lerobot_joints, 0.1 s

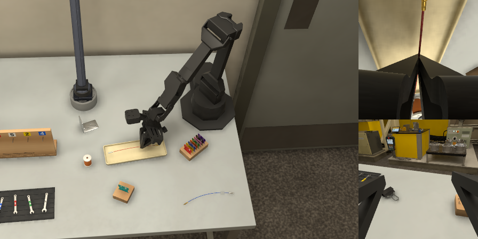R joints -85 -1 154 74 91 24, 267 -588 139, 93 35 -10, 35 -94 1, 66. L joints 56 -8 146 -1 14 -26, 237 206 35, 27 -40 -87, 96 17 22, 0. Camera 1200 125 1571, -57 12 -81, 10 99 7
{"right_j1.pos": -84.9, "right_j2.pos": -0.5, "right_j3.pos": 154.2, "right_j4.pos": 73.8, "right_j5.pos": 91.5, "right_j6.pos": 24.5, "right_grip.pos": 100, "left_j1.pos": 56.3, "left_j2.pos": -8.3, "left_j3.pos": 145.5, "left_j4.pos": -1.5, "left_j5.pos": 13.8, "left_j6.pos": -25.6, "left_grip.pos": 0}

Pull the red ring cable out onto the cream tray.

{"right_j1.pos": -84.9, "right_j2.pos": -0.5, "right_j3.pos": 154.2, "right_j4.pos": 73.7, "right_j5.pos": 91.5, "right_j6.pos": 24.5, "right_grip.pos": 100, "left_j1.pos": 56.3, "left_j2.pos": -7.0, "left_j3.pos": 145.8, "left_j4.pos": -0.9, "left_j5.pos": 12.6, "left_j6.pos": -26.4, "left_grip.pos": 0}
